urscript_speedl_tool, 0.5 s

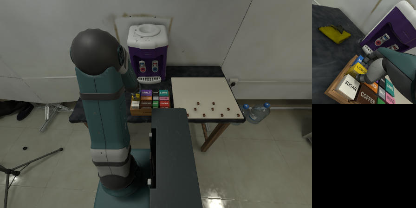R -131 650 577, 0 100 1, 0 -1 100, 26, tips 15 26 124, 23 67 125, 7 67 125. Base. Head -90 52. Camera 1533, 0 79 61, 100 0 0

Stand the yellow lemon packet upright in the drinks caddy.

speedl(in_tool([0.000, 0.000, 0.015, 0.00, 0.00, 0.00]), a=5)
rq_move(225)
set_thumb([-0.002, -0.007, 0.002])
set_index([0.002, 0.003, 0.001])
set_middle([-0.001, 0.002, 0.002])
set_base([0.000, 0.000, 0.000])
set_head([0.00, 0.00])
